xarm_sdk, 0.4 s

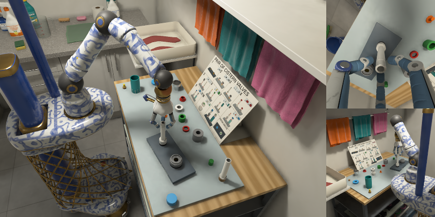R 422 -273 1022, -1 -1 -100, 99 17 -1, 34, tips 0 -25 146, 22 13 146, -22 12 147. Base. Camera 195 -955 1815, 23 68 -70, 95 -31 0
arm.set_servo_cartesian([421.5, -273.4, 1022.3, -179.4, 0.3, 99.8])
arm.set_gripper_position(204)
arm.move_thumb(0.0, -25.1, 146.4)
arm.move_index(21.7, 12.5, 146.3)
arm.move_middle(-21.7, 12.5, 146.7)
base.move(0.0, 0.0, 0.0)

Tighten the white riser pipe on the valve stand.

arm.set_servo_cartesian([422.3, -273.0, 1022.3, -179.7, -0.2, 153.1])
arm.set_gripper_position(206)
arm.move_thumb(0.0, -25.3, 146.2)
arm.move_index(22.1, 12.9, 146.2)
arm.move_middle(-21.2, 12.1, 146.6)
base.move(-0.1, 0.1, 0.0)
